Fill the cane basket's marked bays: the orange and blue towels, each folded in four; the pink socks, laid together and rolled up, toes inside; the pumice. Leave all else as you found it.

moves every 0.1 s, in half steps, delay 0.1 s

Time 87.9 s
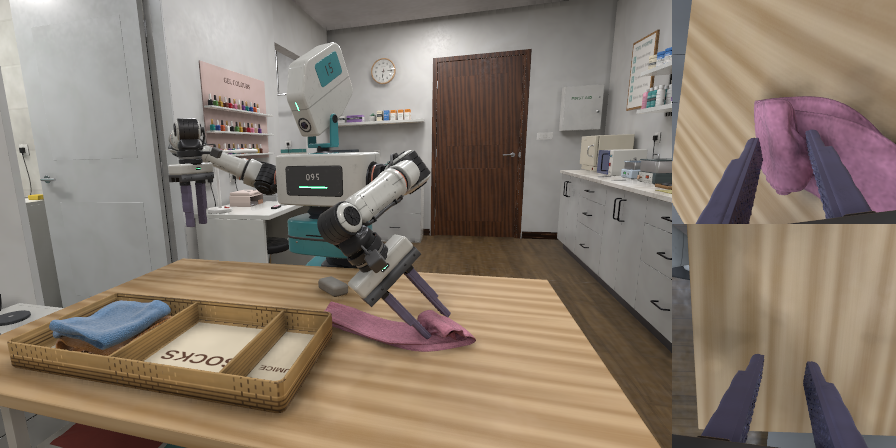C511 R399550530500600500461500408040e369491598 L546580421565576508428565474044e542513477

L498492499499500502500
L493482496495500512500
L487472497492500522500
L492464501488500537500
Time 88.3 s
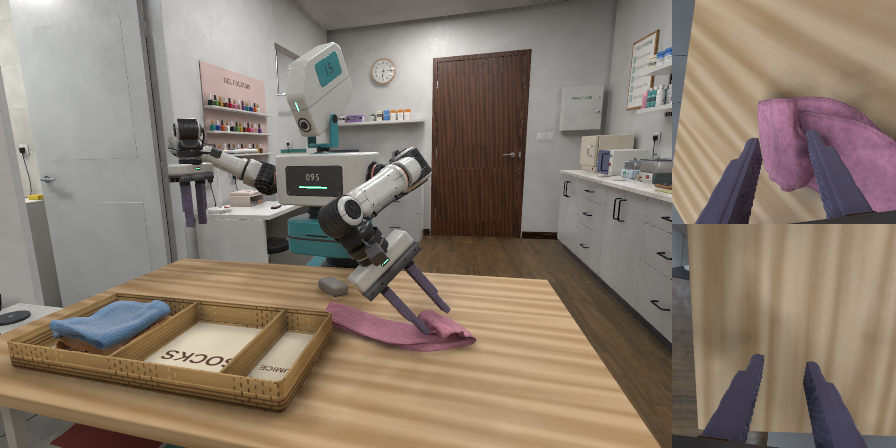C511 R399550530500600500461500408040e369491598 L545578421562578507426562474044e544511478

L502462510483500548497
L522470524481500554500
L533480535482500555500
L537486539482500555500
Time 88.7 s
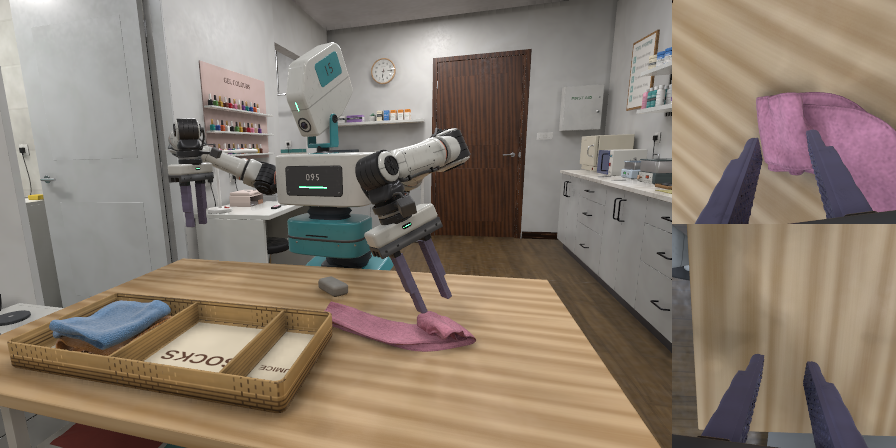C511 R399550530500600500461500408040e369491598 L546570423534594495410530468044e571501484

L536486538483500551500
L530488530488498539500
L520492520492498525500
L511498509497500513500
